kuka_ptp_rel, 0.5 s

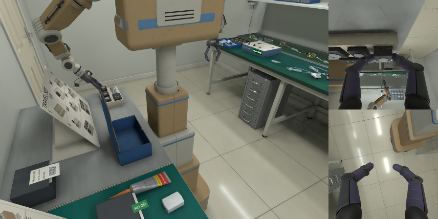R joints 28 24 39 46 -41 -104 -78, 295 -523 959, -33 12 -94, 25 97 4, 46, tips 0 -31 146, 0 31 146. L joints 40 47 -80 61 -45 24 -84, 314 293 907, -1 -62 -79, 100 0 -1, 37, tips 0 27 146, 0 -27 146. Torso joints 749. Base. Camera -838 402 1480, 75 -35 -56, -43 -90 -1

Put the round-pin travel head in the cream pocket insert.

R: GRIP(45.3)
L: PTP_REL {A1 -0.12, A2 -1.81, A3 -0.98, A4 -3.56, A5 0.62, A6 1.43, A7 -1.20}
L: GRIP(22.0)
